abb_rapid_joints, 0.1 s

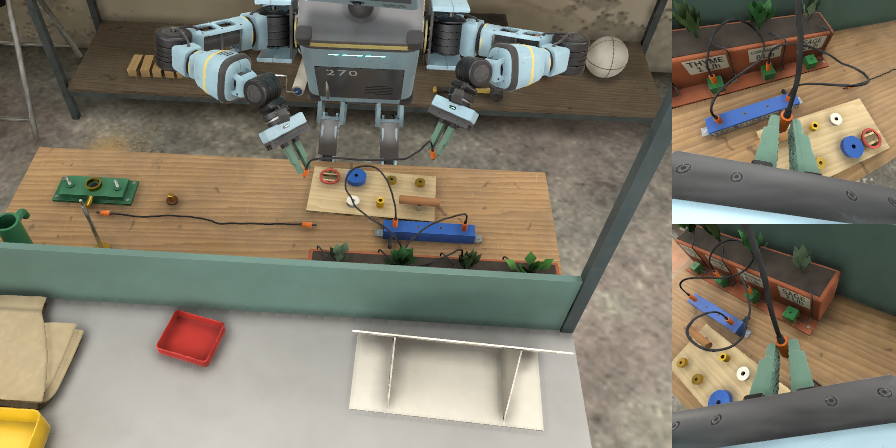R joints 140 47 -99 110 -92 49 26, 579 -113 223, 52 49 -70, 68 -73 -1, 12. L joints 140 70 -92 134 -101 59 39, 487 212 219, 62 -38 -68, -54 -84 -1, 12. Torso joints 376. Base. Camera 1731 64 1398, -64 -5 -77, -8 100 -1
T_ROB_R: MoveAbsJ [140.1,46.8,-98.5,110.0,-92.1,49.1,26.0], vmax, fine, tool0;
T_ROB_R: g_MoveTo 12.3;
T_ROB_L: MoveAbsJ [139.6,70.1,-92.5,134.1,-101.3,58.6,38.6], vmax, fine, tool0;
T_ROB_L: g_MoveTo 12.3;
Set_torso [376.3];
Set_base [0.0,0.0,0.0];

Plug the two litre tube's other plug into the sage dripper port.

T_ROB_R: MoveAbsJ [133.3,43.9,-99.9,106.3,-102.0,38.7,28.3], vmax, fine, tool0;
T_ROB_R: g_MoveTo 0.0;
T_ROB_L: MoveAbsJ [136.1,72.3,-93.9,136.3,-112.5,53.7,45.1], vmax, fine, tool0;
T_ROB_L: g_MoveTo 0.0;
Set_torso [377.9];
Set_base [0.0,-0.1,0.0];
